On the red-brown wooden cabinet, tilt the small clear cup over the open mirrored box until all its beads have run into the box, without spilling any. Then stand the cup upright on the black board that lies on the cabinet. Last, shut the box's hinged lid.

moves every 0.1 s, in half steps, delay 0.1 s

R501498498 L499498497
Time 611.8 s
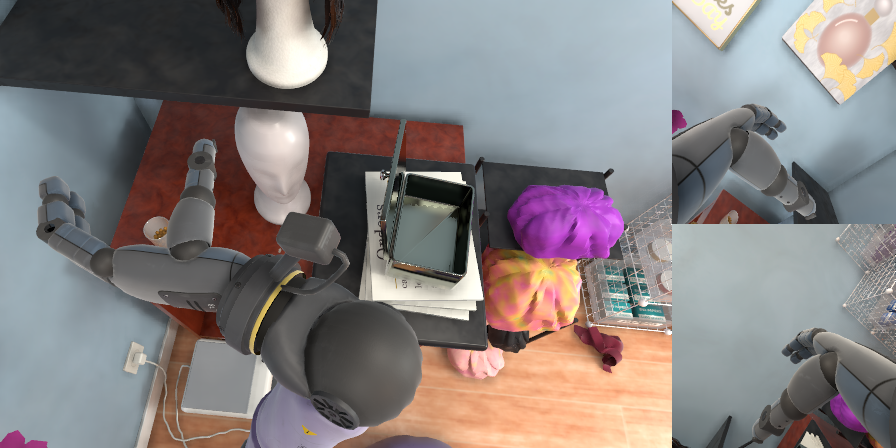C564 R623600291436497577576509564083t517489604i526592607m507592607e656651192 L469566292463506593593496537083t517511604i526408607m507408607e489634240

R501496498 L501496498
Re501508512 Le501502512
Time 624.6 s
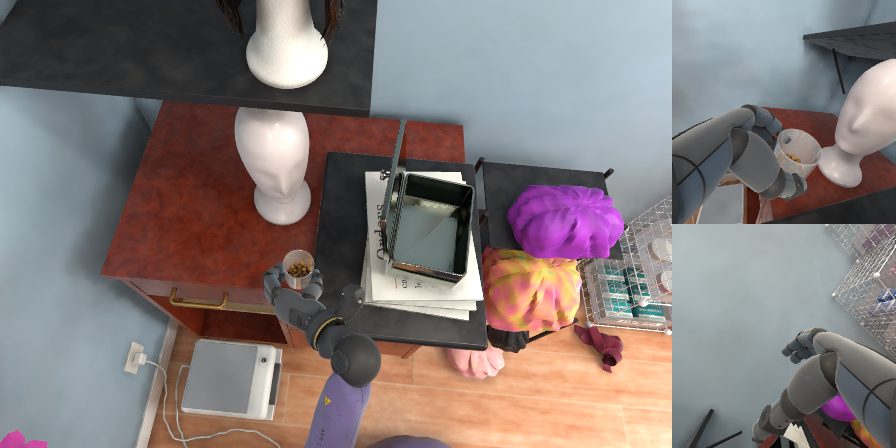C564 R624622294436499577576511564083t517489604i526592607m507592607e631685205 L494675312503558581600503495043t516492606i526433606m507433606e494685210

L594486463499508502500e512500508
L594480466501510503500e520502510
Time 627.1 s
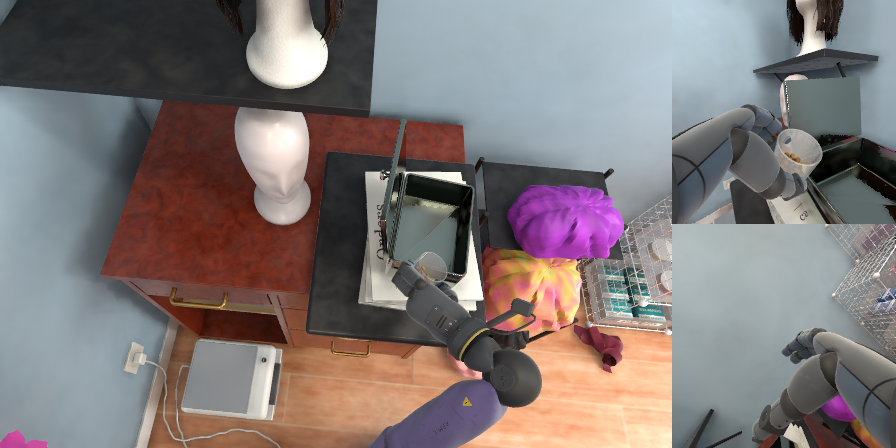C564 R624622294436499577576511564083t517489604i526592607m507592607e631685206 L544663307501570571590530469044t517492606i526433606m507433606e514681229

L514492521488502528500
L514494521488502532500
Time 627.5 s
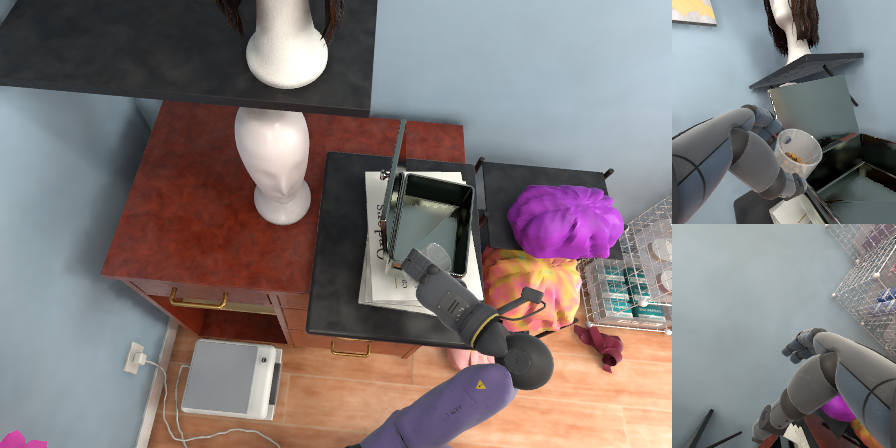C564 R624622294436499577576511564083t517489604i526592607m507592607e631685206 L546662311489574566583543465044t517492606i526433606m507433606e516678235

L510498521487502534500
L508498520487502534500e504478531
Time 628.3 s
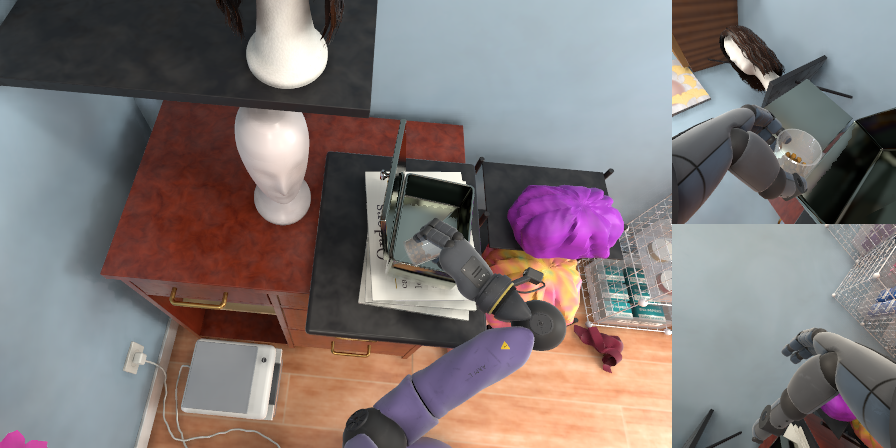C564 R624622294436499577576511564083t517489604i526592607m507592607e631685205 L549663321449570550549571450044t517493606i526433606m507433606e521669247

L503504520487500534500
L504502518488502532500
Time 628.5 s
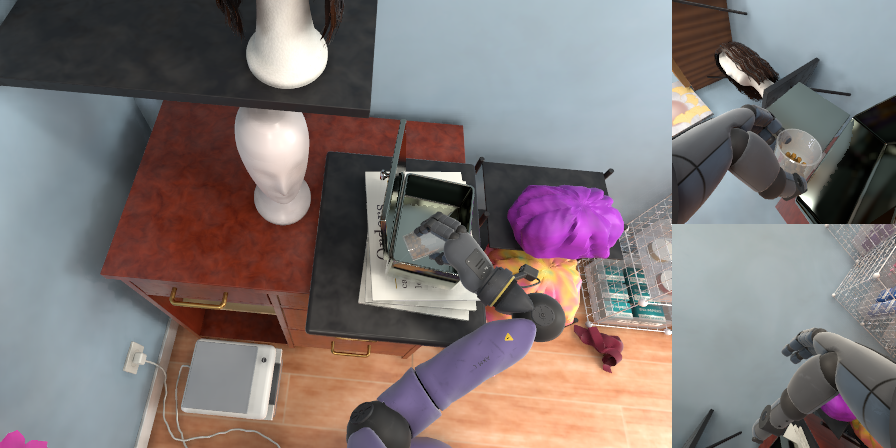C564 R624622294436499577576511564083t517489604i526592607m507592607e631685205 L549664324440566546540574446044t517493606i526433606m507433606e522667249

L507502517487502529500e506476523
L509500514486502527500t500484498m500506499e506474523
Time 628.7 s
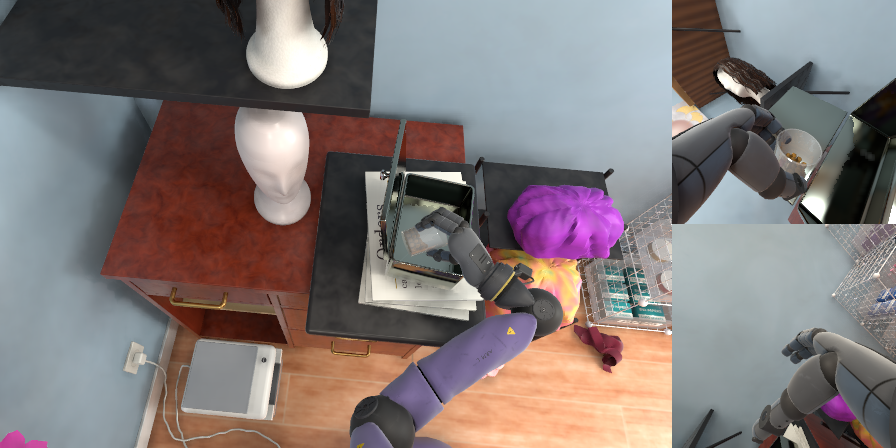C564 R624622294436499577576511564083t517489604i526592607m507592607e631685205 L550664326432560543530576442044t517493606i526433606m507433606e523666250

L506498510487502525500e505478521
L507498508490502524500e505482516
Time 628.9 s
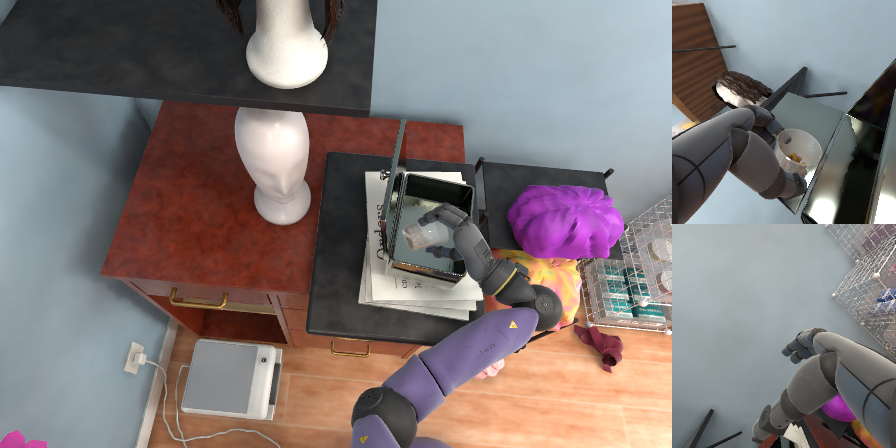C564 R624622294436499577576511564083t517489604i526592607m507592607e631685205 L550664328426554540522575438043t517492606i526433606m507433606e523663253

L505500507491502522500e505482516
L505498507490502520500e502480517
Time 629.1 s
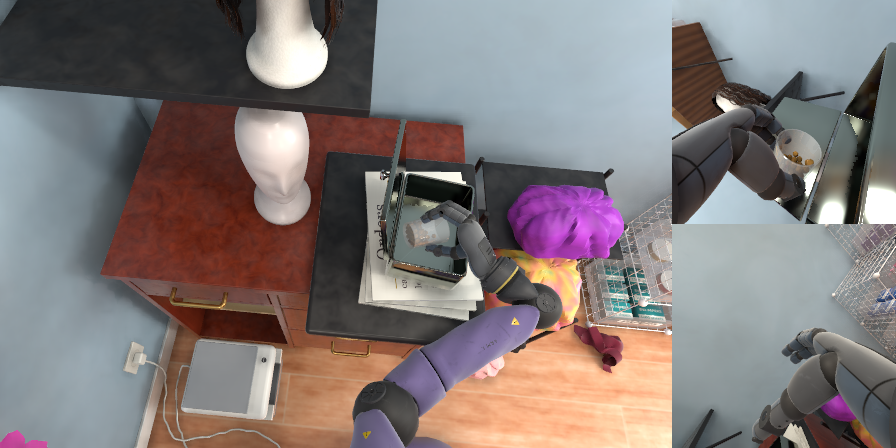C564 R624622294436499577576511564083t517489604i526592607m507592607e631685205 L551664329423550539516575436043t515492606i526433606m507433606e524661255

L503496506491502518500e504484513
L503498506493502519500
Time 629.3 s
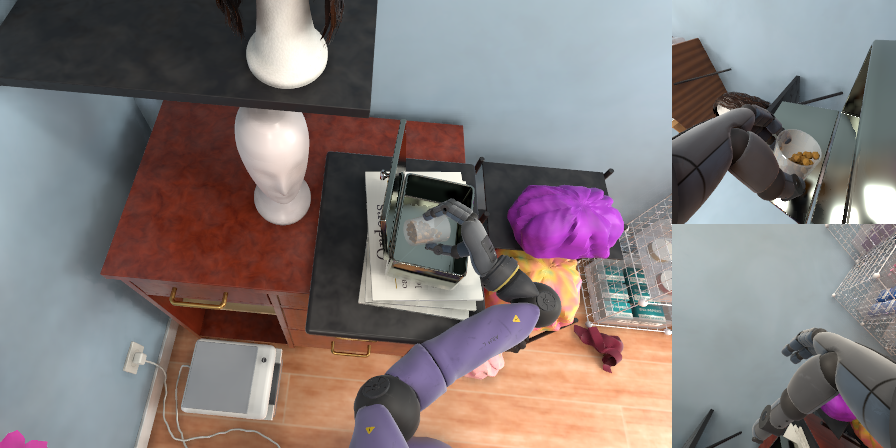C564 R624622294436499577576511564083t517489604i526592607m507592607e631685205 L552664330418544537508573432043t515492605i526433606m507434606e524659257

L503498506492502520500e506486510
L504498505490502520500e504480513
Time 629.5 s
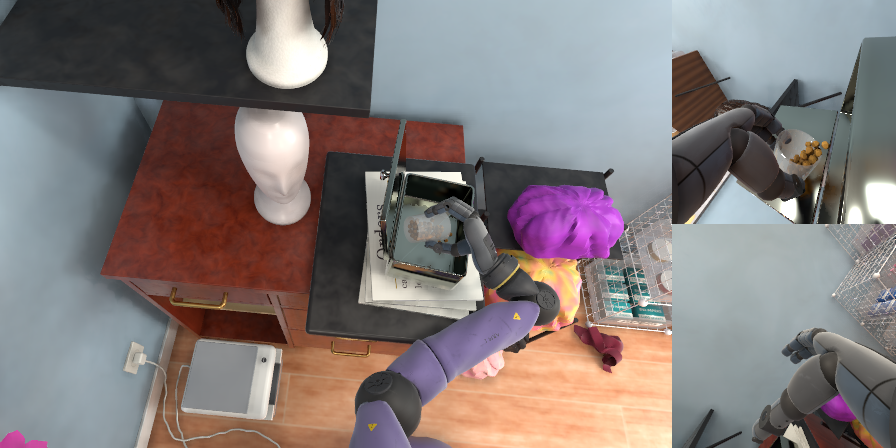C564 R624622294436499577576511564083t517489604i526592607m507592607e631685205 L552664331415539537502571430043t515492605i526433606m507434606e524658257

L504498505490502520500e505478516
L505498503492502520500e508478515
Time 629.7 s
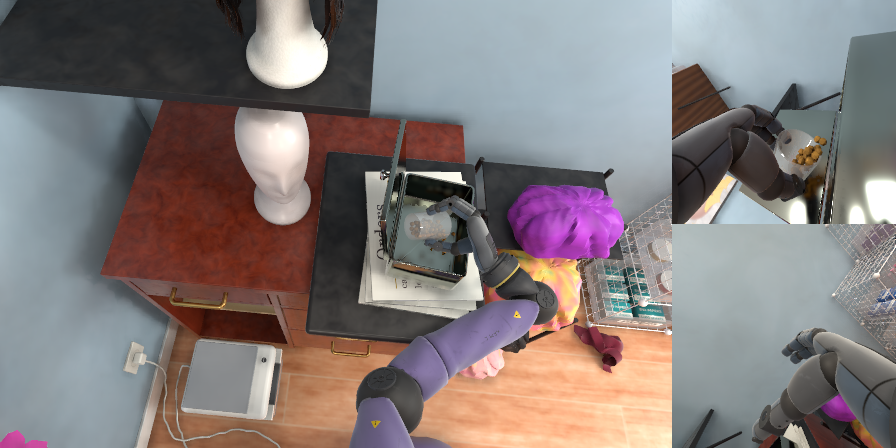C564 R624622294436499577576511564083t517489604i526592607m507592607e631685205 L552664331413535536498569428043t515492605i526433606m507434606e524656259

L505498503493500519500e509478514
L507496504491500518500
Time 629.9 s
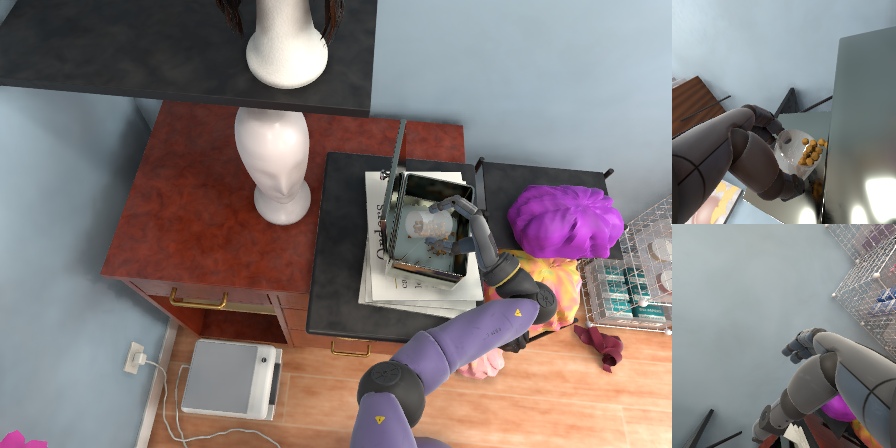C564 R624622294436499577576511564083t517489604i526592607m507592607e631685205 L553664332411527535490565425043t515492605i526433606m507434606e525653261

L510496503490502520500
L509496500491502518500e512490504
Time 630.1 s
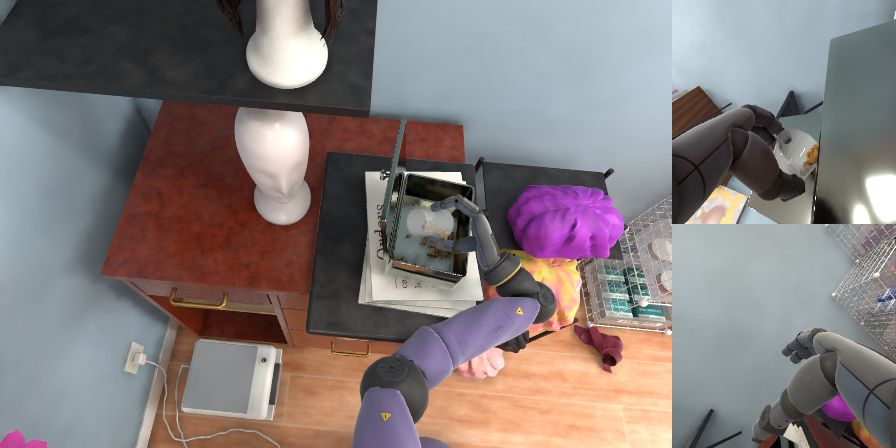C564 R624622294436499577576511564083t517489604i526592607m507592607e631685205 L554664333409522534486562423043t515492605i526433606m507434606e526652262

L504498500494500511500
L500498500498500504500
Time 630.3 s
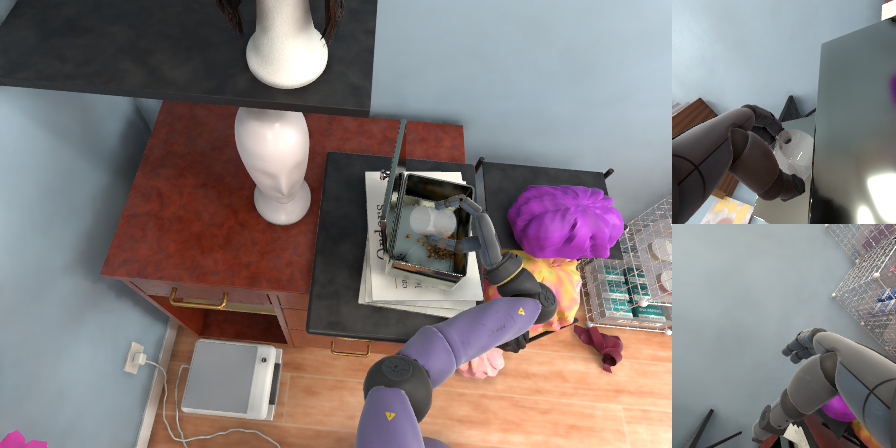C564 R624622294436499577576511564083t517489604i526592607m507592607e631685205 L555664333408518534482559421043t515492605i526433606m507434606e527651262

hold
hold
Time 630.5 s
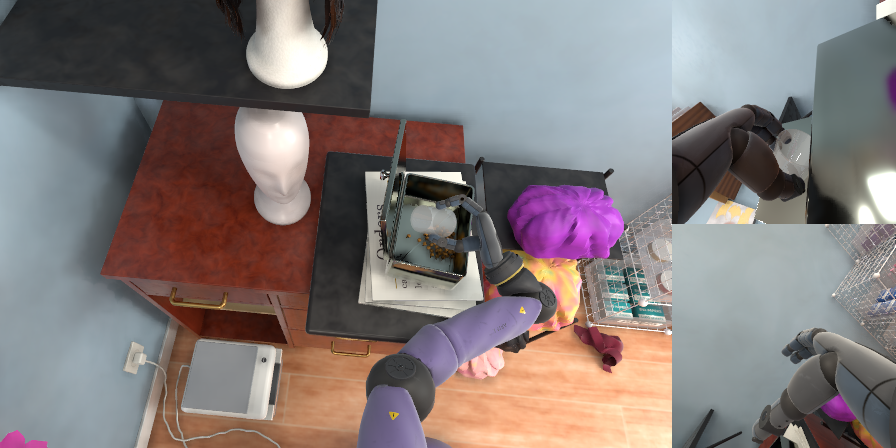C564 R624622294436499577576511564083t517489604i526592607m507592607e631685205 L555664334407516534480557420043t515492605i526433606m507434606e527650262

hold
hold
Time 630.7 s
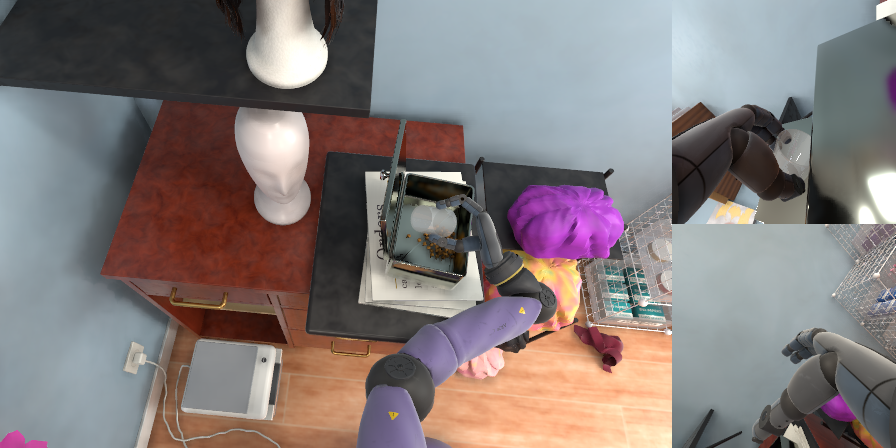C564 R624622294436499577576511564083t517489604i526592607m507592607e631685205 L555664334407516534480557420043t515492605i526433606m507434606e527650262

hold
L498496499505506487500
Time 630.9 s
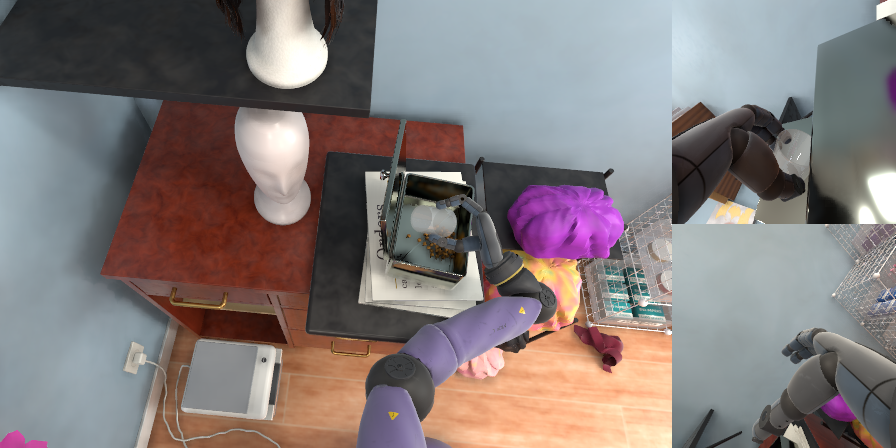C564 R624622294436499577576511564083t517489604i526592607m507592607e631685205 L555664334407516534480557420043t515492605i526433606m507434606e527650262

L497496501508512472500
L495496497509514469500
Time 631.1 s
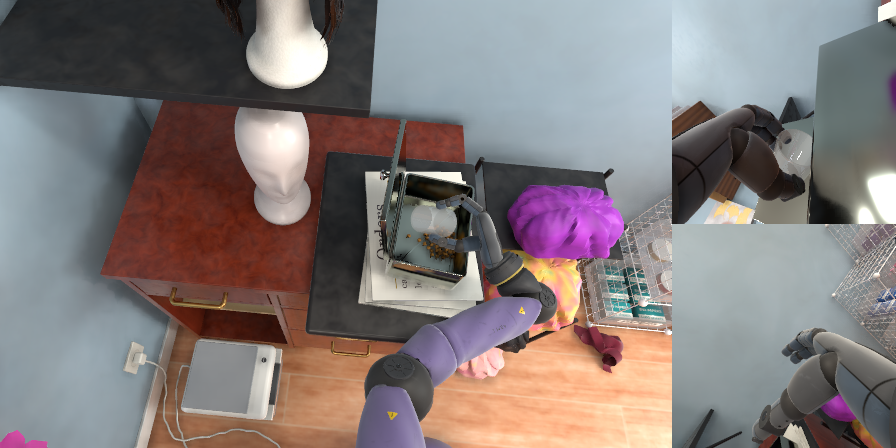C564 R624622294436499577576511564083t517489604i526592607m507592607e631685205 L555664334409519536481559421043t515492605i526433606m507434606e526651262

L495494493509514469500
L495492488510512467500
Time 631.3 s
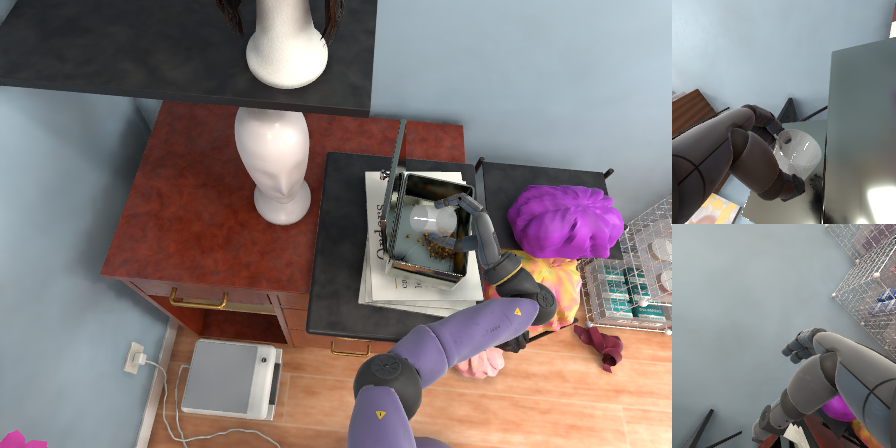C564 R624622294436499577576511564083t517489604i526592607m507592607e631685205 L555664334412526540484562423043t515492605i526433606m507434606e522652262

L494492481510508467500
L493494474510506467500
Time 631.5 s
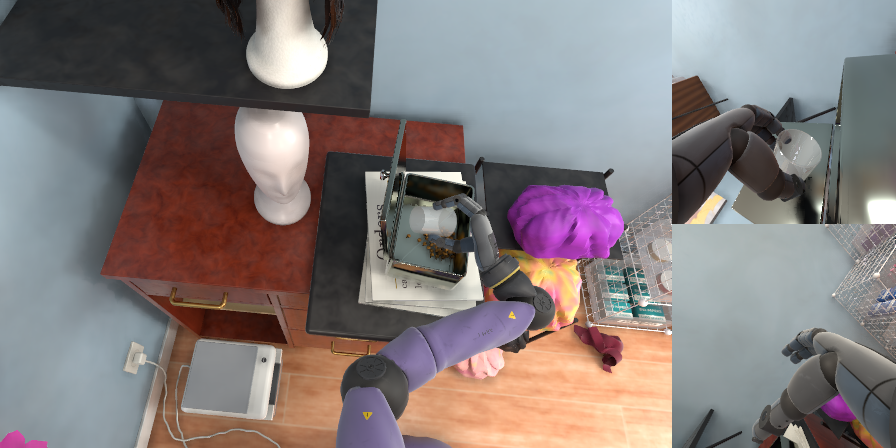C564 R624622294436499577576511564083t517489604i526592607m507592607e631685205 L555664333418535546487567426043t515492605i526433606m507434606e518653262

L493492469512506468500
L492490464513504466500e471514491
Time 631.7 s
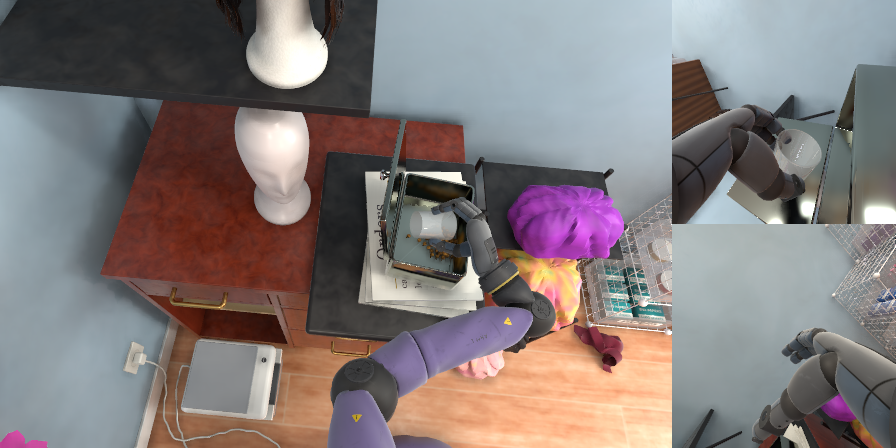C564 R624622294436499577576511564083t517489604i526592607m507592607e631685205 L554664331427545550496571430043t515492605i526433606m507434606e515655261

L491490461513502466500
L490494459512500468500e480528478
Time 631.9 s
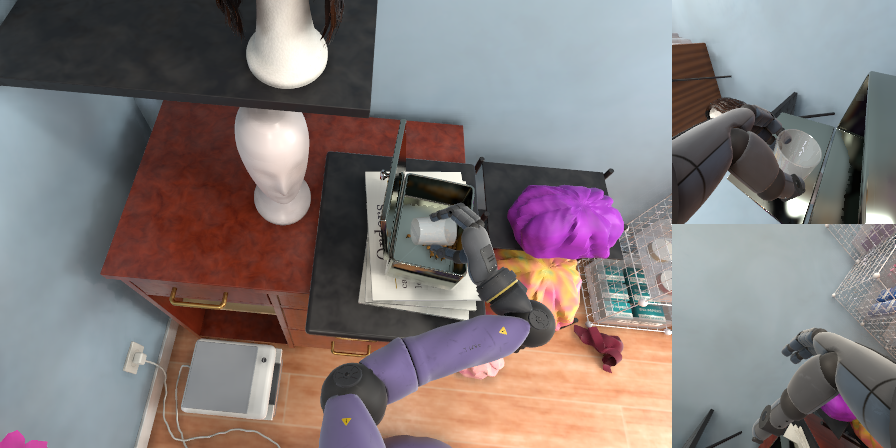C564 R624622294436499577576511564083t517489604i526592607m507592607e631685205 L554663327434552554504575434043t515492605i526433606m507434606e511657260

L489494456512498468500e485538468
L488494453513498466500e489542460
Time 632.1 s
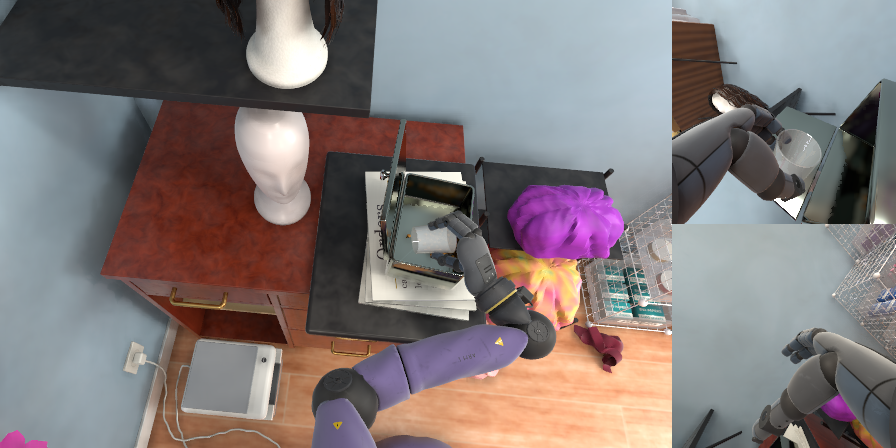C564 R624622294436499577576511564083t517489604i526592607m507592607e631685205 L553663323441557557514576437043t515492605i526433606m507434606e509660258

L485496451513496466500e492544455
L482500452512494468500e495544453
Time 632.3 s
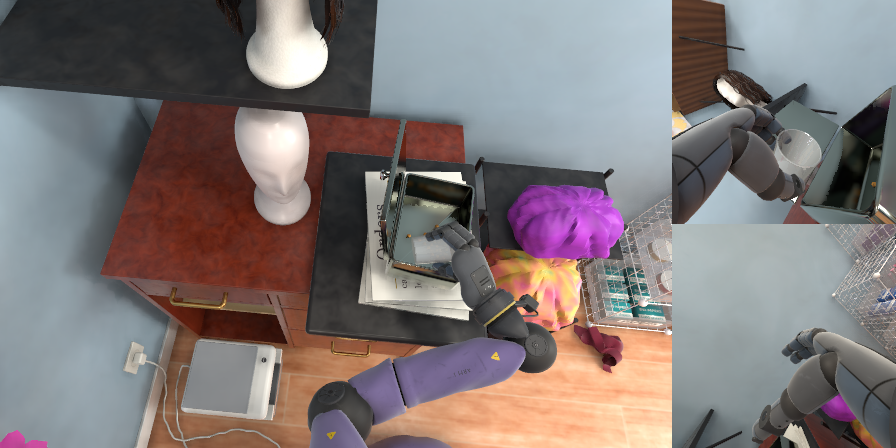C564 R624622294436499577576511564083t517489604i526592607m507592607e631685205 L552663318449562559524577441043t515492605i526433606m507434606e507664253

L479502453514492469500e497542449
L475506458514490469500e496540446
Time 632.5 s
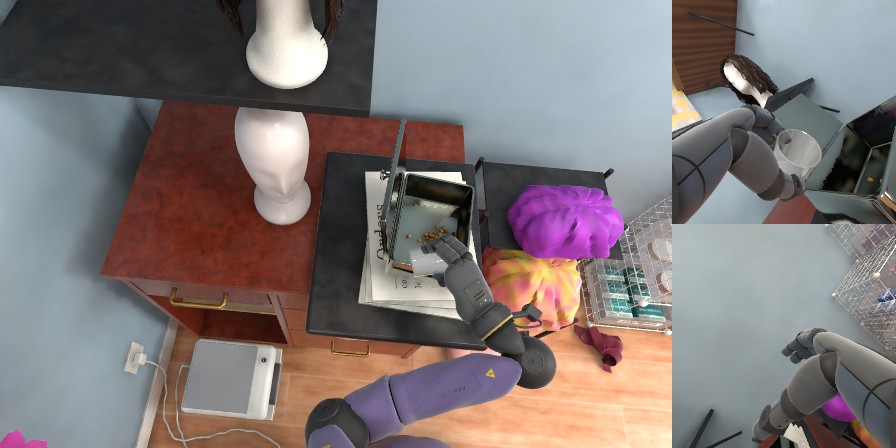C564 R624622294436499577576511564083t517489604i526592607m507592607e631685205 L550663313456566561535575444043t515492605i526433606m507434606e507669248

L469510464514490469500e495538445
L461514471516488470500e492534442
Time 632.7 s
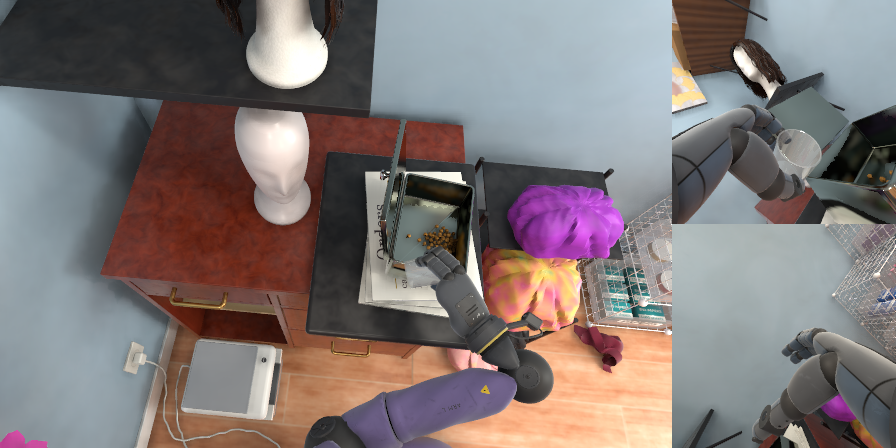C564 R624622294436499577576511564083t517489604i526592607m507592607e631685205 L547664308462567563546573450043t515492605i526433606m507434606e506674242

L455516474515486472500e489530443
L451518477515484472500e485522451
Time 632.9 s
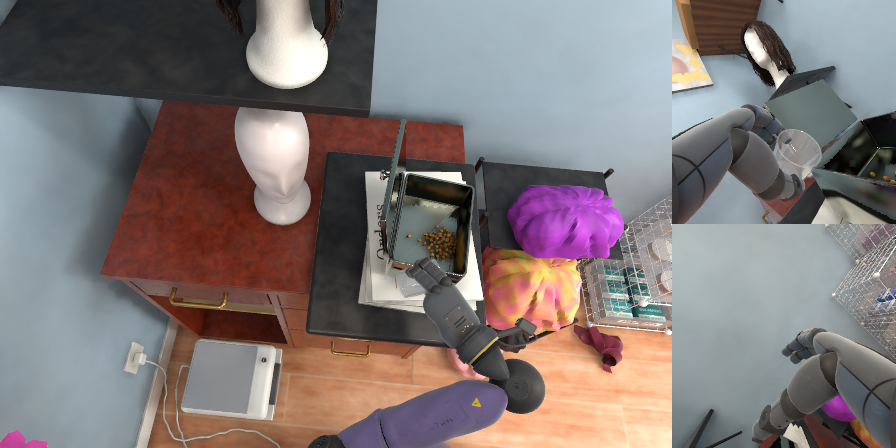C564 R624622294436499577576511564083t517489604i526592607m507592607e631685205 L544666305467568565557570456043t515492605i526433606m507434606e505678236

L450518483515484472500
L450520488516482474500
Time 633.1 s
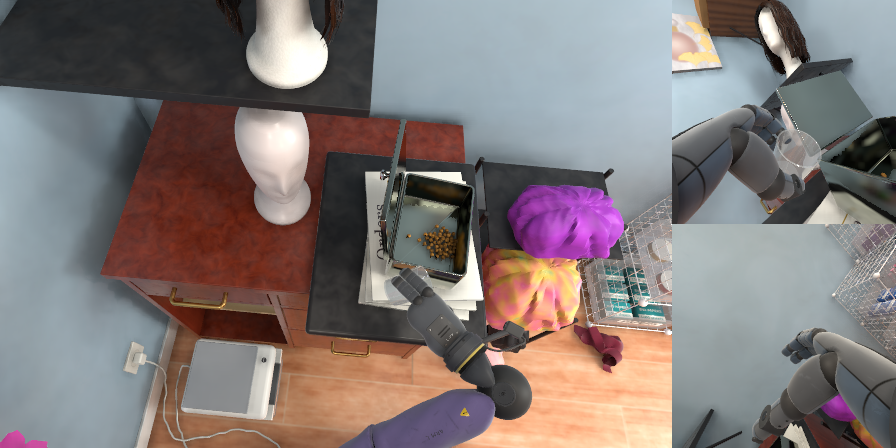C564 R624622294436499577576511564083t517489604i526592607m507592607e631685205 L538668303471568567567565463043t514492605i526433606m507434606e503680230

L450522488516482474500e488514462
L450522492514480473500
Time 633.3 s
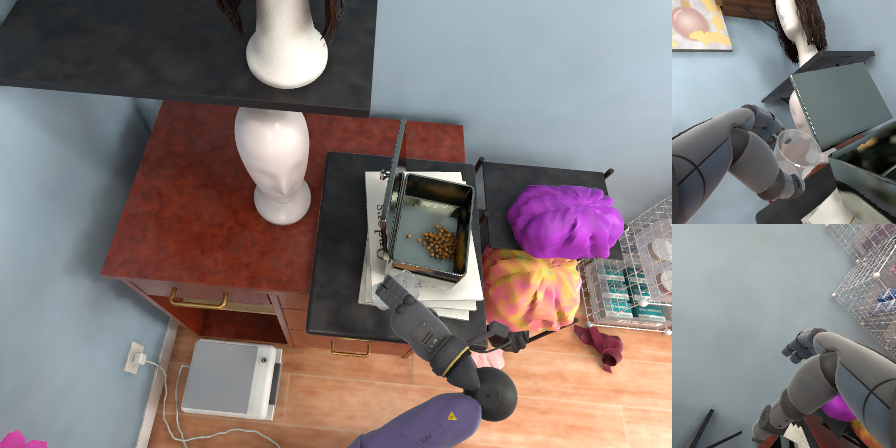C564 R624622294436499577576511564083t517489604i526592607m507592607e631685205 L534670302473568569573560469043t514492605i526433606m507434606e501682226

L452522497514480473500
L454524506516480474500
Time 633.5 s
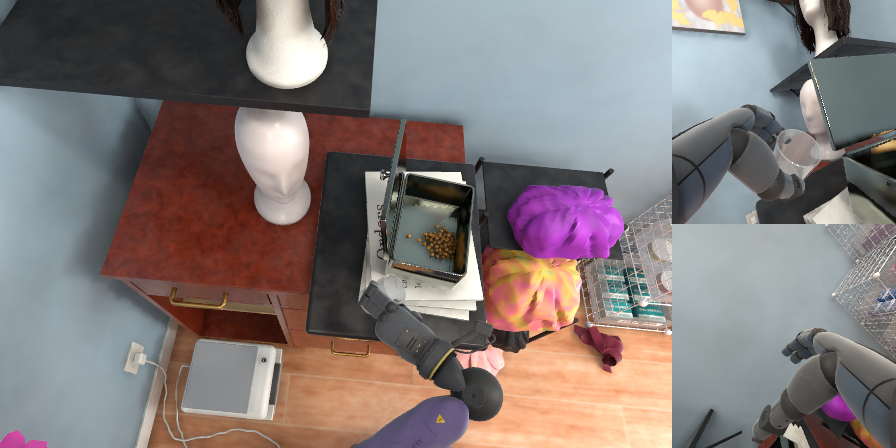C564 R624622294436499577576511564083t517489604i526592607m507592607e631685205 L527673301476566571583552480043t514492605i526433606m507434606e500683222

L457524509515478476500
L460524513513478475500
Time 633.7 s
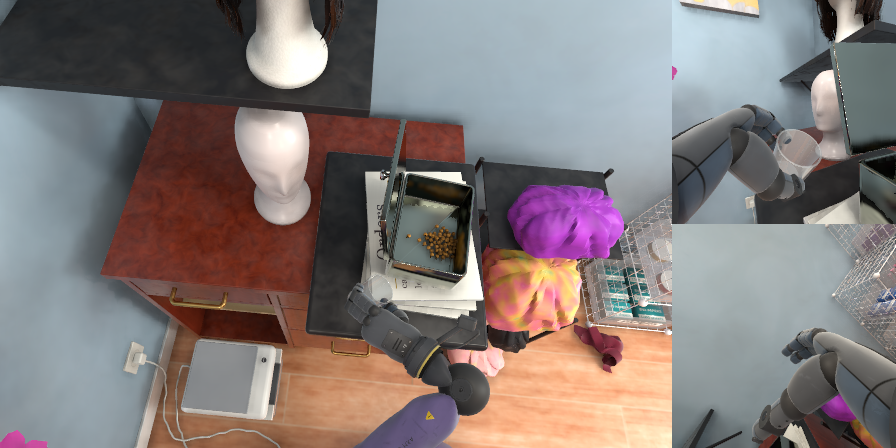C564 R624622294436499577576511564083t517489604i526592607m507592607e631685205 L522676302477564573589544489043t514492605i526433606m507434606e499684219

L463524515513478475500
L466526514515478476500
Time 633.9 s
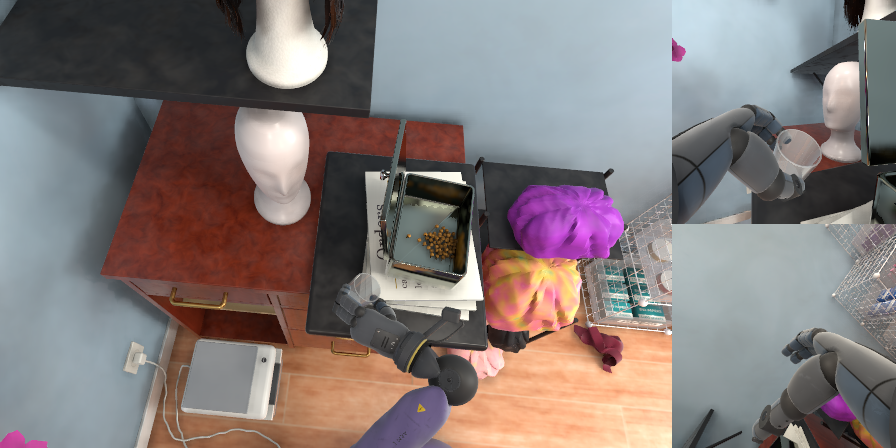C564 R624622294436499577576511564083t517489604i526592607m507592607e631685205 L519678303476563574592538497043t514492605i526433606m507434606e500684218

L470526514515478476500
L476526512513476475500
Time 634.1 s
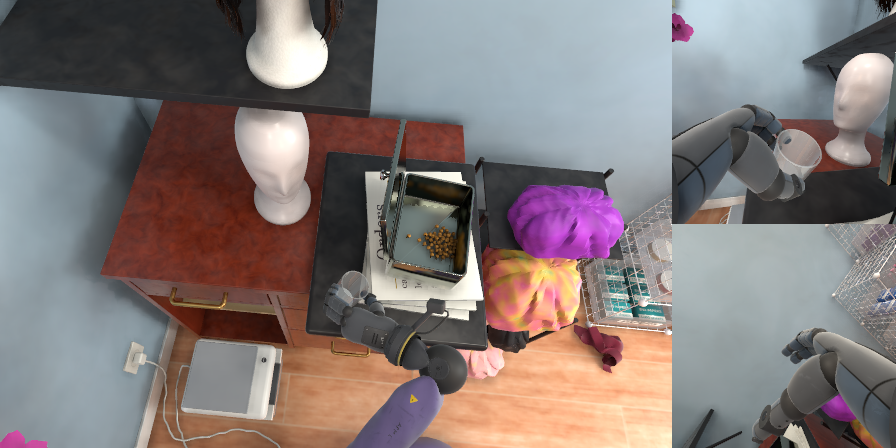C564 R624622294436499577576511564083t517489604i526592607m507592607e631685205 L514682305476561575596527509043t514492605i526433606m507433606e501685218

L482526509513476475500
L491526504514478478500e521500507
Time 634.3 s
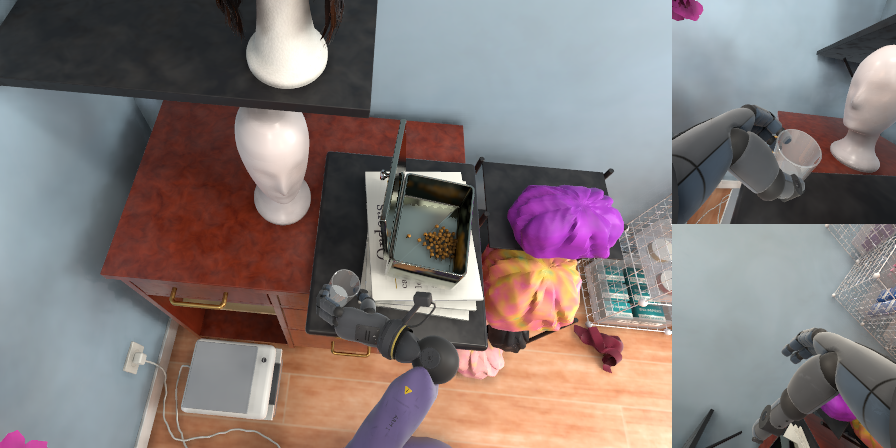C564 R624622294436499577576511564083t517489604i526592607m507592607e631685205 L511685307475560576597517519043t514492605i526433606m507433606e504685218

L497526501513480480500t504484499i500511498
L498530499507486486500
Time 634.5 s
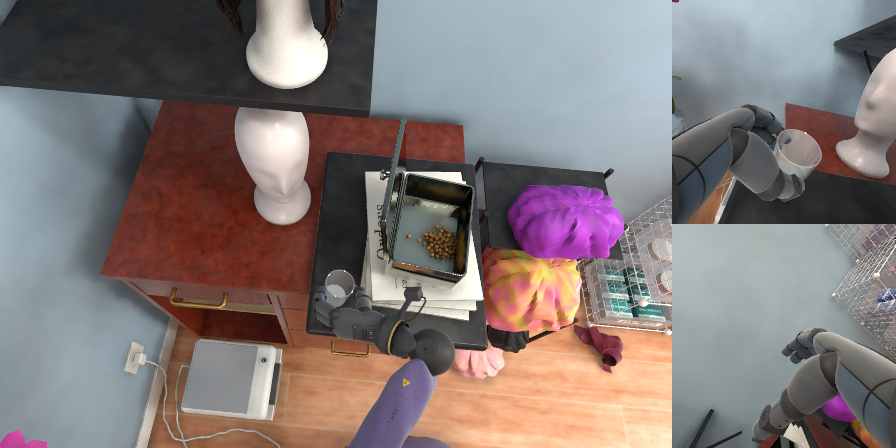C564 R624622294436499577576511564083t517489604i526592607m507592607e631685205 L510688308474558577596509526043t514492605i526433606m507433606e506685219

L499532497
L499526497
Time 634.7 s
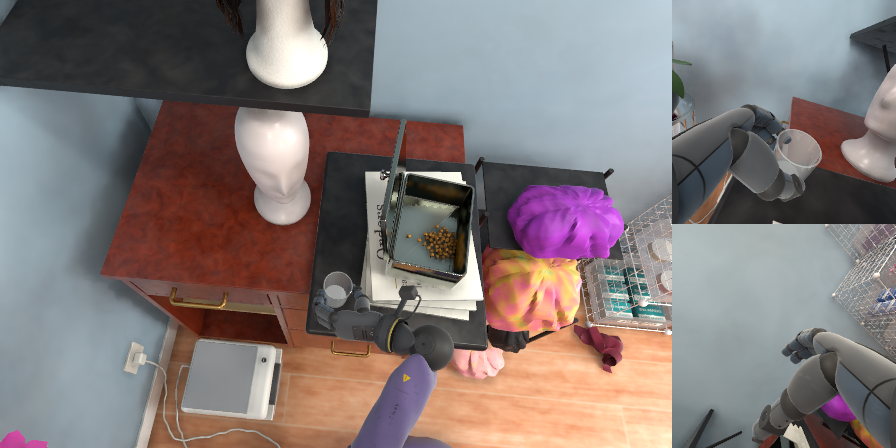C564 R624622294436499577576511564083t517489604i526592607m507592607e631685206 L510692308472557577594500533043t515492605i526434606m507434606e508685218

L499518497
L499508497
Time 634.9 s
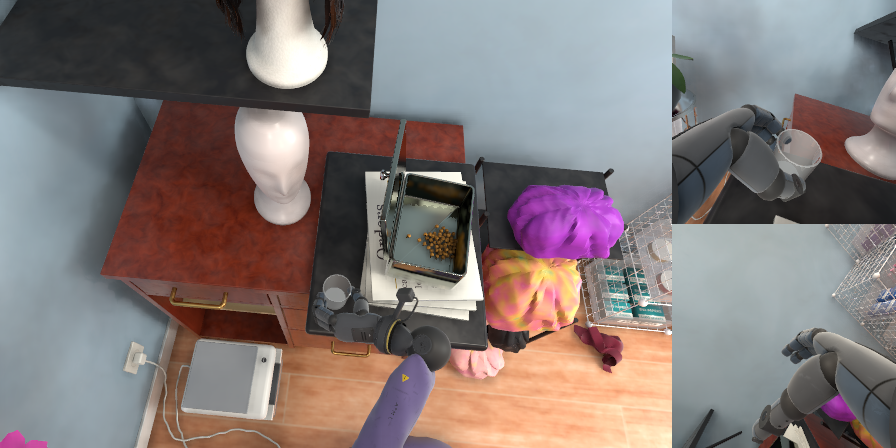C564 R624622294436499577576511564083t517489604i526592607m507592607e631685206 L510695308472557577594500534043t515492606i526434606m507434606e509685218

L501504498
Lt499483499m500506499
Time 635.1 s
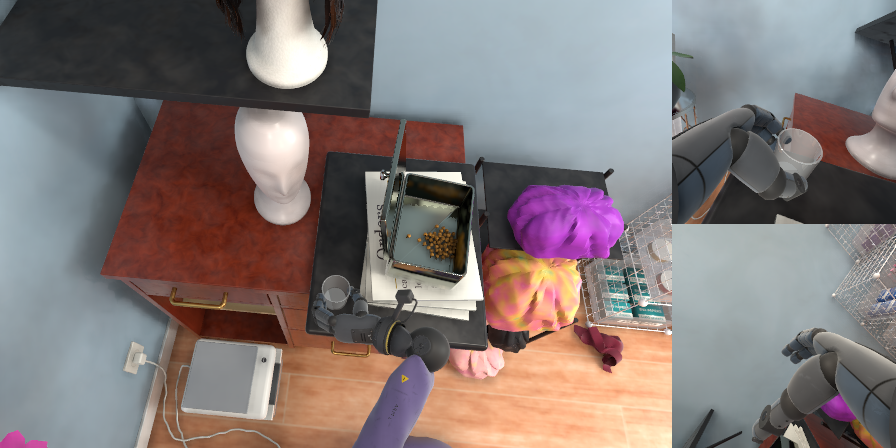C564 R624622294436499577576511564083t517489604i526592607m507592607e631685206 L509696308472557578594500534044t518493606i526434606m507434606e509685217

hold
Lt499488499i500508498m500505499
Lt500496500i500503500m500502500
Lt500501500i500499500m500499500
Lt500503500i500497500m500497500
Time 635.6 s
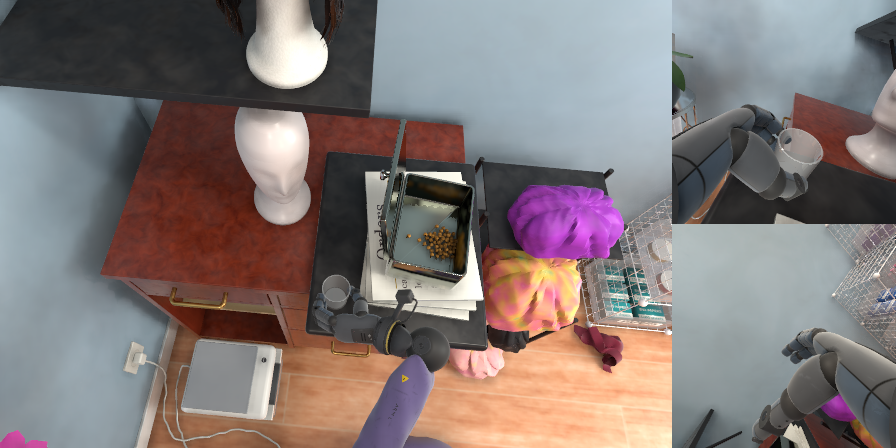C564 R624622294436499577576511564083t517489604i526592607m507592607e631685205 L510696308472557578594500534044t518493606i526433607m507433607e509685217

Lt500505500i500495500m500495500
Lt499511500i500485500m500487500
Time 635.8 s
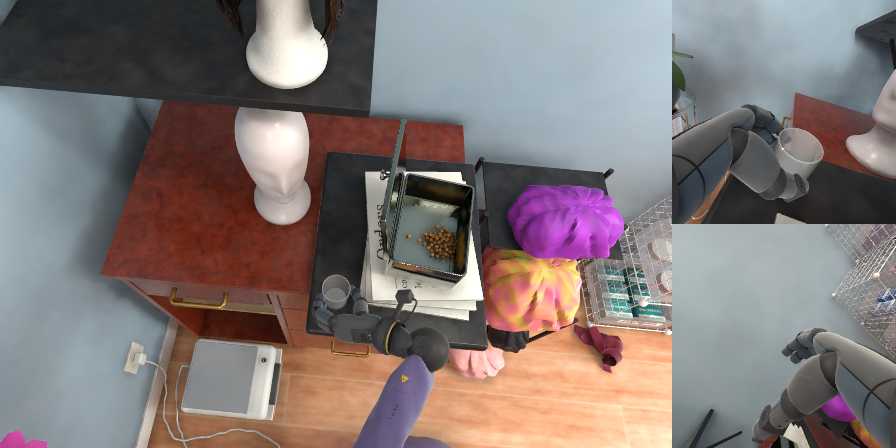C564 R624622294436499577576511564083t517489604i526592607m507592607e631685206 L510697308472557577594500534047t518495606i526432607m507432607e509685217

Lt499507500i500487500
Lt499502500i500492500
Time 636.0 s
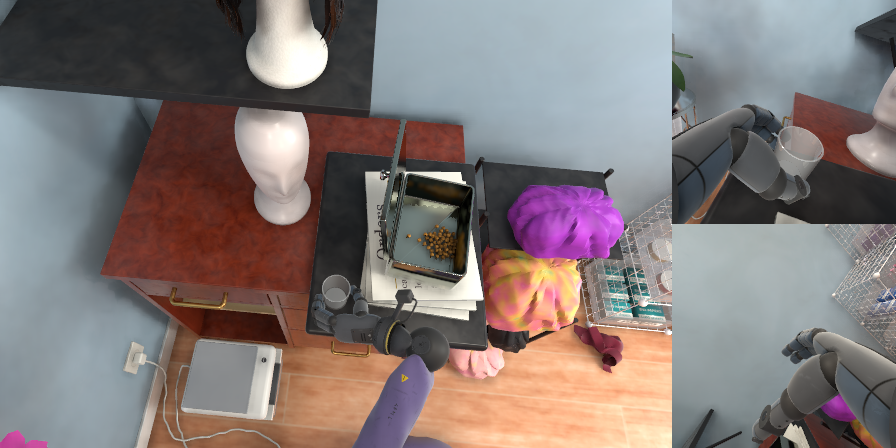C564 R624622294436499577576511564083t517489604i526592607m507592607e631685206 L510697308472557577594500534056t518499606i526427607m507427607e509685217

L499494497
L499472497500504500500
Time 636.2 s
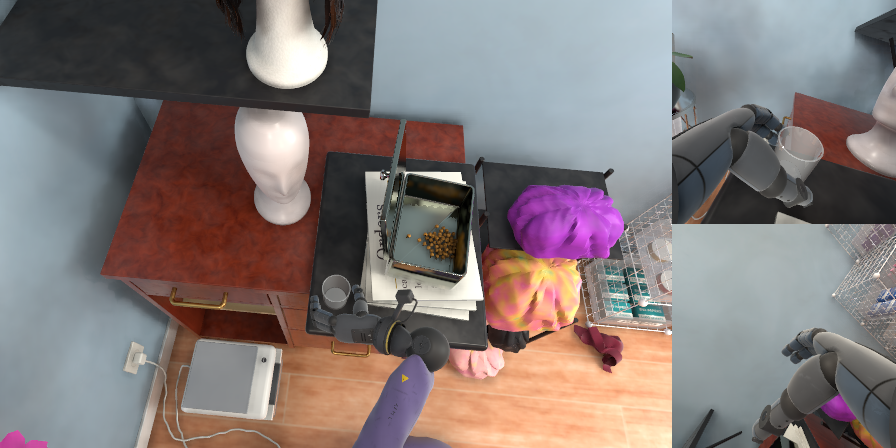C564 R624622294436499577576511564083t517489604i526592607m507592607e631685206 L510697308472557577594500534068t517503606i526419607m507419607e509685217

L501446498500510500500t500496500i500505500m500505500
L501426498500514500500t500490500i500511500m500511500e479496510
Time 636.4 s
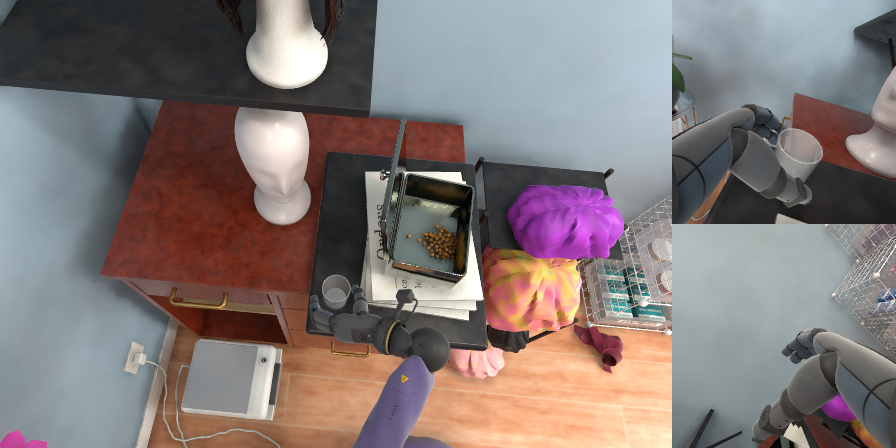C564 R624622294436499577576511564083t517489604i526592607m507592607e631685206 L510695308473557577595500532067t517501606i526419607m507419607e508685217

L503414499500518500500t500490500i500511500m500511500e475494514
L512410499500524500500t500491500i500511500m500511500e480494517
